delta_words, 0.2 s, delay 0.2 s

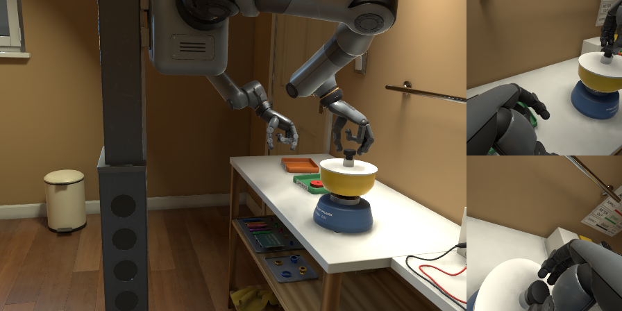R 332 265 1131, 0 100 0, 94 0 -33, 39, tips 17 19 123, 26 74 124, 6 74 124, -13 40 67. L 172 321 1360, -3 84 -54, -100 -7 -6, 33, tips 17 -12 124, 27 -81 125, 6 -44 75, -13 -40 67. Base. Camera 1248, 1 25 97, 100 -3 0

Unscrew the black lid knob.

R down 4 tipaway 0 close 10t500505500i500494500m500493500r500500499 L right 0 close 1t500500500i500500500m500501499r500500500 B500500500
